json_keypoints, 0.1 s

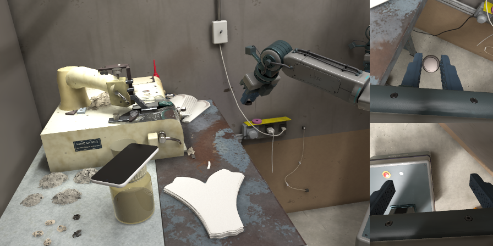R 359 -239 741, 0 0 -100, 0 -100 0, 110. L 604 420 830, 56 -27 -79, -42 -91 1, 26. Camera 117 1360 1212, 58 -71 -40, -79 -60 -8
{"right": {"points": [359.4, -238.9, 860.7, 359.2, -174.1, 740.6, 359.2, -304.1, 740.8]}, "left": {"points": [536.5, 452.2, 924.0, 593.9, 399.5, 830.0, 613.2, 440.8, 829.7]}}

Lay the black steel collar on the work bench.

{"right": {"points": [359.3, -238.9, 860.7, 359.2, -174.0, 740.6, 359.1, -304.0, 740.8]}, "left": {"points": [530.3, 513.7, 928.6, 593.2, 469.0, 834.5, 607.1, 506.2, 834.5]}}
